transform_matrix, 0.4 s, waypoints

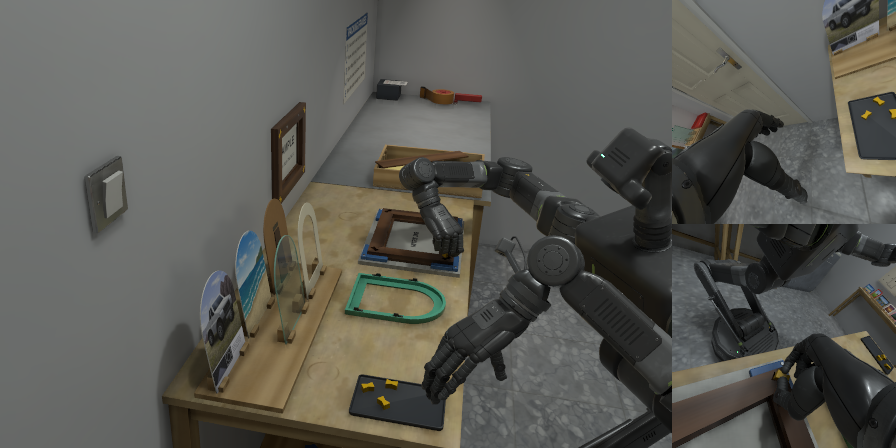R 290 -418 42, -10 -2 -99, -29 96 1, 0, tips 18 34 107, 19 54 109, 6 44 66, -10 42 58, -21 41 53. L 563 200 194, 0 0 -100, -100 0 0, 96, tips 15 12 123, 21 -106 124, 4 -106 125, -13 -107 122, -28 -104 102. Base. Camera 968 862 804, -26 -86 -43, -96 27 3
right matrix: -0.951 -0.290 -0.103 0.290 -0.289 0.957 -0.023 -0.418 0.106 0.008 -0.994 0.042; gripper: 0.000; thumb: 0.018 0.034 0.107; index: 0.019 0.054 0.109; middle: 0.006 0.044 0.066; ring: -0.010 0.042 0.058; little: -0.021 0.041 0.053
left matrix: 0.000 -1.000 -0.001 0.563 -1.000 0.000 0.002 0.200 -0.002 0.001 -1.000 0.194; gripper: 0.096; thumb: 0.015 0.012 0.123; index: 0.021 -0.106 0.124; middle: 0.004 -0.106 0.125; ring: -0.013 -0.107 0.122; little: -0.028 -0.104 0.102
base: 0.000 0.000 0.000

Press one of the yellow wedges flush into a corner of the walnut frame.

right matrix: -0.944 -0.289 -0.162 0.290 -0.288 0.957 -0.030 -0.418 0.164 0.018 -0.986 0.038; thumb: 0.018 0.037 0.105; index: 0.020 0.051 0.106; middle: 0.006 0.044 0.065; ring: -0.010 0.042 0.059
left matrix: 0.000 -1.000 -0.002 0.563 -1.000 0.000 0.002 0.200 -0.002 0.002 -1.000 0.194
